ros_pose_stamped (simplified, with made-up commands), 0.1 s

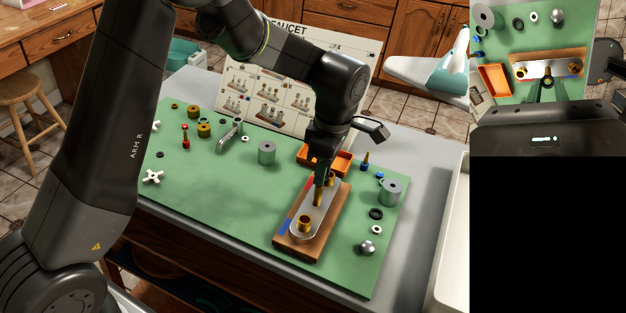R 554 -184 143, 0 1 -100, -100 -7 0, 25. Base. Camera -39 -360 715, 63 41 -66, 55 -84 0
pose: {position: {x: 0.5536, y: -0.1844, z: 0.1433}, orientation: {x: -0.733, y: 0.680, z: 0.003, w: 0.003}}
gripper: {position: 0.0252}
base: {forward: 0.0000, left: 0.0000, turn_left: 0.000}

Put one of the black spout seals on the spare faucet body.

pose: {position: {x: 0.5533, y: -0.1834, z: 0.1335}, orientation: {x: -0.733, y: 0.680, z: 0.003, w: 0.003}}
gripper: {position: 0.0246}
base: {forward: -0.0003, left: 0.0002, turn_left: 0.000}
